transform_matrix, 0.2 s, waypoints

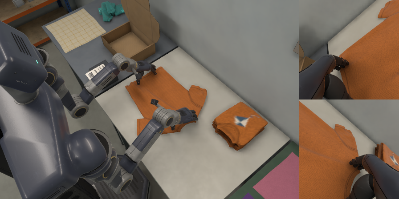R 496 -127 14, 2 0 -100, 100 0 2, 96, tips 16 -8 123, 21 106 124, 4 108 125, -13 107 122, -28 104 102. L 525 204 14, 2 0 -100, -100 0 -2, 96, tips 15 8 123, 21 -106 124, 4 -107 125, -13 -107 121, -28 -104 103. Base. Camera 117 -515 1046, 27 48 -83, 80 -60 -8
right matrix: -0.003 1.000 0.021 0.496 1.000 0.003 0.000 -0.127 0.000 0.021 -1.000 0.014; gripper: 0.096; thumb: 0.016 -0.008 0.123; index: 0.021 0.106 0.124; middle: 0.004 0.108 0.125; ring: -0.013 0.107 0.122; little: -0.028 0.104 0.102
left matrix: -0.001 -1.000 0.019 0.525 -1.000 0.001 0.002 0.204 -0.002 -0.019 -1.000 0.014; gripper: 0.096; thumb: 0.015 0.008 0.123; index: 0.021 -0.106 0.124; middle: 0.004 -0.107 0.125; ring: -0.013 -0.107 0.121; little: -0.028 -0.104 0.103
base: 0.000 0.000 0.000

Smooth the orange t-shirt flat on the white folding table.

right matrix: -0.003 1.000 0.011 0.462 1.000 0.003 0.000 -0.128 -0.001 0.011 -1.000 0.012; gripper: 0.095; thumb: 0.015 -0.008 0.123; middle: 0.004 0.105 0.126; ring: -0.012 0.107 0.122; little: -0.028 0.105 0.102
left matrix: -0.001 -1.000 0.011 0.491 -1.000 0.001 0.001 0.204 -0.001 -0.011 -1.000 0.012; thumb: 0.016 0.008 0.123; index: 0.021 -0.106 0.125; middle: 0.003 -0.105 0.125; little: -0.028 -0.105 0.102
